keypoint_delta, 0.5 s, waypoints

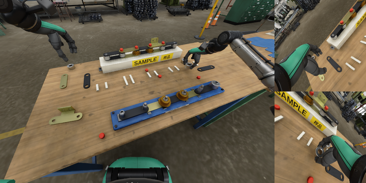R 331 345 506, 1 100 1, -35 -1 94, 35, tips 15 21 124, 24 71 125, 6 71 125, -9 41 57, -21 40 52. L -302 206 387, 0 100 0, 0 0 -100, 54, tips 15 -12 125, 24 -81 125, 6 -81 126, -10 -40 66, -21 -39 60. Base. Head 0 40. Camera 390, 0 77 64, 100 0 0

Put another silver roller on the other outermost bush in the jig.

R432471442503499516497500479t501516497i499493498m500492498r499501499l500501499 L500500499t500501500i500500500r500500499l500500500 B500500500
